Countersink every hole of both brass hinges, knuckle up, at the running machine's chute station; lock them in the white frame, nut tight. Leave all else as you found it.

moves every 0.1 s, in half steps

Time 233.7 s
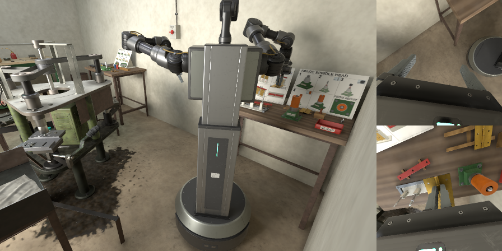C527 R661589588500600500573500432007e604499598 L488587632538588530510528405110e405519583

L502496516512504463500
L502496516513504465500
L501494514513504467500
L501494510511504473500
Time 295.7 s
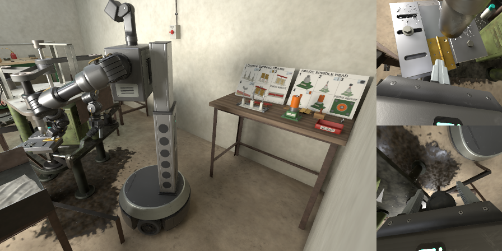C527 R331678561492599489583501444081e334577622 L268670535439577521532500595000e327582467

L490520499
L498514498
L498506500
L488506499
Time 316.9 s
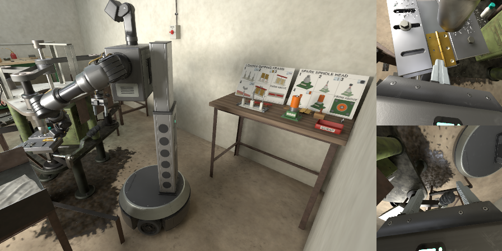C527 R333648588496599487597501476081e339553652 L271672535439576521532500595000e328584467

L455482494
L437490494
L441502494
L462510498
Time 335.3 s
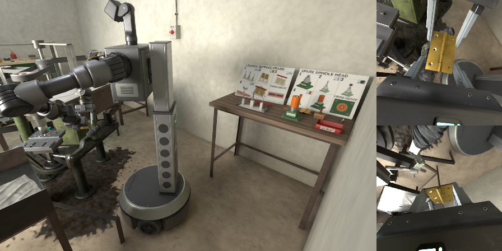C527 R331643537509588454598500519062e328549623 L333643523488574566598500518069e337561421

hold
L500498500500500500497
hold
L500498500500500500497
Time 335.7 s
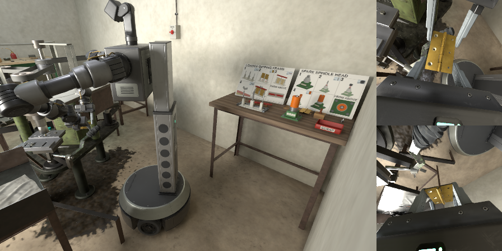C527 R331643537509588454598500519062e328549623 L333643523488574566598500518063e337561421

hold
L500500500500500502497
hold
hold
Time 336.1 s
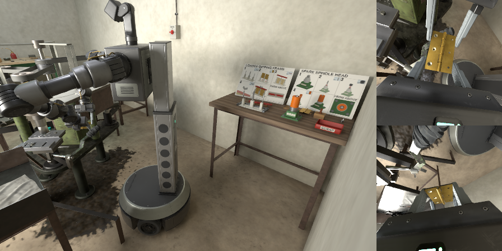C527 R331643537508588454598501519061e328549623 L333643523488574566598500518062e337562421

R502498500500498498500
Re497490492
L500500498e498494500
L500500496500500500500
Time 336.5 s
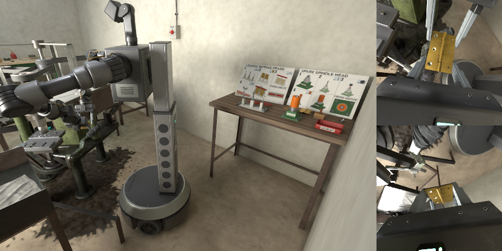C527 R331643537508588454598501519061e328548622 L334643523488574566598500519062e337562420

hold
hold
L500500498
hold
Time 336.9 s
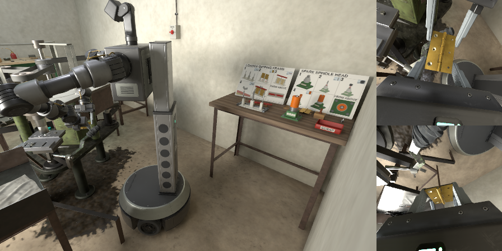C527 R331643537509588453598500519061e328548622 L334643522488574566598500518062e337561420

hold
R502500502
hold
hold
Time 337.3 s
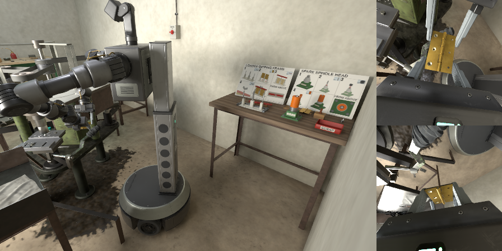C527 R331643537509588453598500519061e328548622 L334643522488574566598500518062e337561420

hold
hold
R502500502500500500517
hold
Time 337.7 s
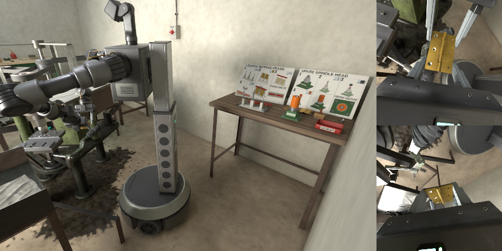C527 R331643537509588453598500519061e328548622 L334643522488574566598500518062e337561420

hold
hold
hold
hold
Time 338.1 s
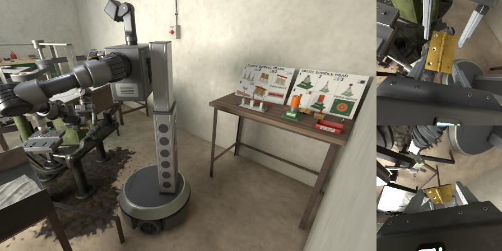C527 R331643537509588453598500519078e328548622 L333643522488574566598500519062e337561420

hold
hold
R500500500
hold
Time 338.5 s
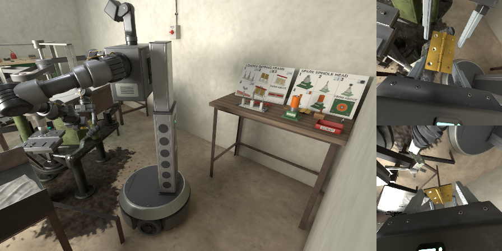C527 R331643537509588453598500519078e328548622 L333643522488574566598500518062e337561420

L500498500500500500496
R500500500
hold
R499486508
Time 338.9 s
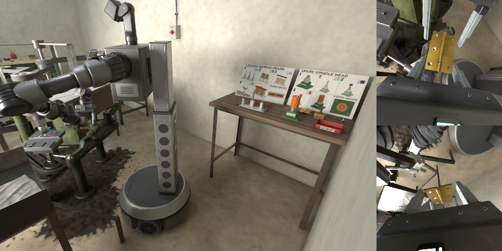C527 R331643537509588453598500519078e328548622 L333643522488574566598500519062e337561421

R498468518
R498458540504506500500 L502500500500500500505
R500462560508516497500 L500500500
R505484572512526497500 L494502503500494500500
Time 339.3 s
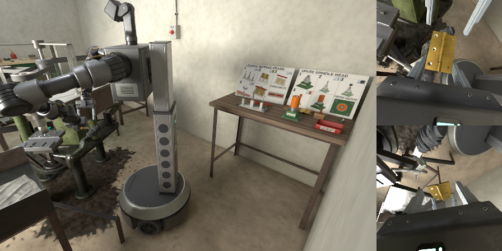C527 R331636544507589455599500514078e329542629 L333643522488574566598500519062e337561421

R509510575516534496500 L485504508500486500500
R511528575518536496500 L473510515500474500500
R509530575518538496500e508500525 L464516520502466500500
R511530575518538496500 L456520522502460500500
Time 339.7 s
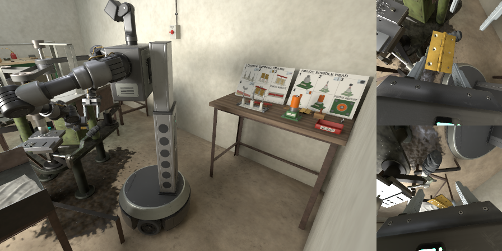C527 R332640559499593464599497490078e331542636 L329645524478574563594499534062e336564424

R511530575518538496500 L454520523500458502500
R513530577518536496500 L454518523500458502500
R513530577518536496500 L456518522500458502500
R513528575518536496500e511520529 L454518521500458500500
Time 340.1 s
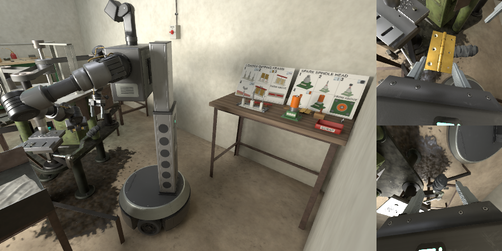C527 R335646574494597477593497464078e333543641 L319649529461574554581500559062e333571431

R513528571516536496500e513528529 L456520520500458500500e481522558
R510522557514528499500 L454520521500458500500
R508518543510520499500 L454524521500458500500
R504508524506512499500 L452528519500456500500
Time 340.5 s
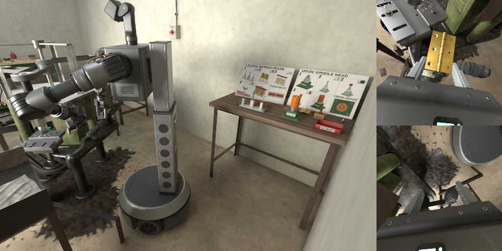C527 R336650586492599487584500446078e335547646 L310654533447575540560500580062e330576443

L449530517500458502500
R500500500 L449532517500458502500
L447532517500458500500
R500500500 L450534519500458500500
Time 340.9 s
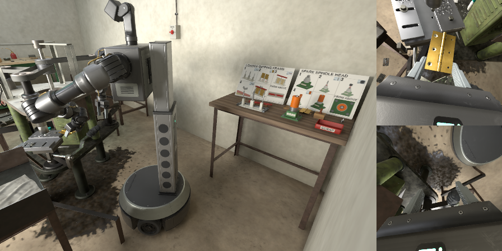C527 R337651587492599488583500444078e336547646 L300660536437574523535499594062e331585456

L451534517500460500500
L461528514498468502500
L471520509500476502500
L484510504500486502500
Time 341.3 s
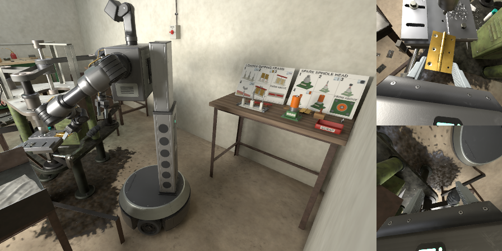C527 R337651587492599488583500444078e336547646 L292666539434574509514500599062e334594467

L494502501
hold
hold
hold
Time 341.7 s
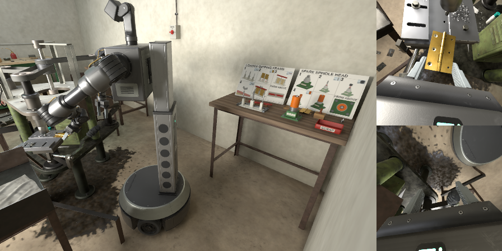C527 R337651587492599488583500444078e336547646 L291667539433574506509500600062e334595468

hold
hold
hold
hold
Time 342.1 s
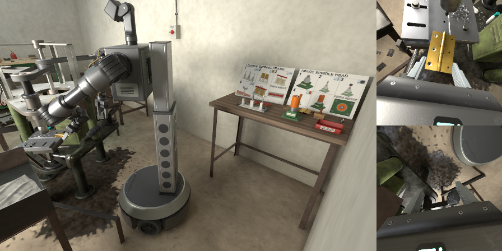C527 R337651587492599488583500444078e336547646 L291667539433574507510500600062e334595468

hold
hold
hold
hold
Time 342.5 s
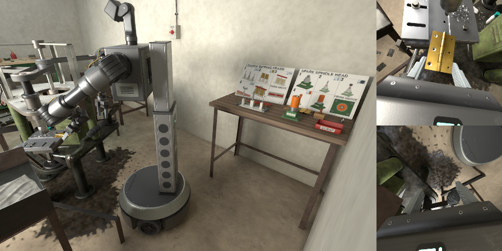C527 R337651587492599488583500444078e336547646 L291667539433574507510500600062e334595468

hold
hold
hold
hold
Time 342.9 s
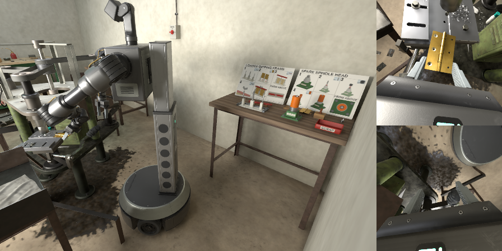C527 R337651587492599488583500444078e336547646 L291667539433574507510500600062e334595468

hold
hold
hold
hold
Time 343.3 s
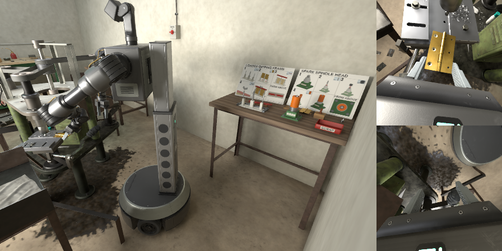C527 R337651587492599488583500444078e336547646 L291667539433574507510500600062e334595468

hold
L490502501500494500500
L476508502500488500500
L458514504502480500500
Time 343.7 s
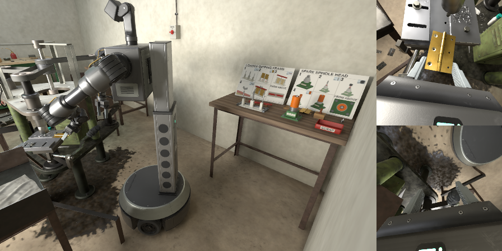C527 R337651587492599488583501444078e336547646 L289667539433574505507500600062e335595470

L450516503502476502500
L454516502502478502500
L466514501502484502500
L478514500502490502500
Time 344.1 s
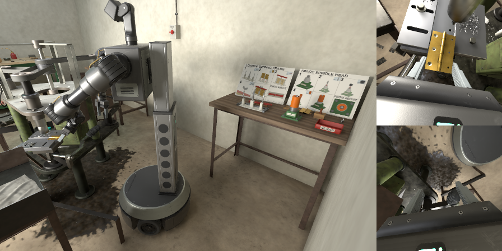C527 R337651587492599488583500444078e336547646 L280671540433574495491499600062e335597478

L484516500
L490518499
L492516499
hold
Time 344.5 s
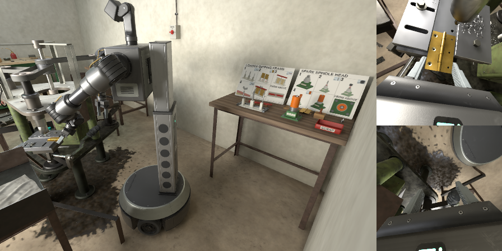C527 R337651587492599488583500444078e336547646 L277675539433574494489498599062e336597480

L498502500
hold
hold
hold
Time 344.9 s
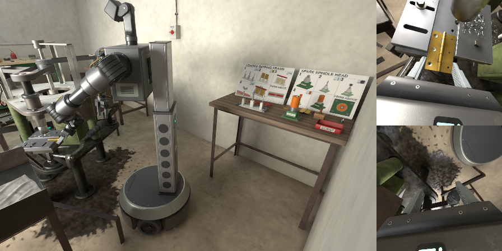C527 R337651587492599488583500444078e336547646 L277675539433574494489498599062e336597481

hold
hold
hold
hold
